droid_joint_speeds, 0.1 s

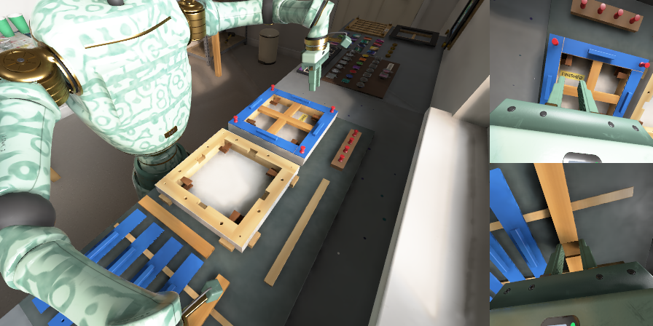R joints 79 40 -59 56 106 -116 -40, 617 -398 31, -1 0 -100, 100 0 -1, 29. L joints 96 67 -74 105 120 -112 73, 523 368 163, 22 0 -98, -1 -100 0, 26. Torso joints 255. Base. Camera 720 -350 562, -36 54 -76, 82 57 1

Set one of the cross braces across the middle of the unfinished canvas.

[0.14, 0.05, -0.03, 0.16, 0.23, -0.27, 0.27, 0.99, 0.00, 0.01, 0.00, 0.00, 0.00, 0.00, -0.01, 0.76, 0.000, 0.000, 0.000, 0.00]
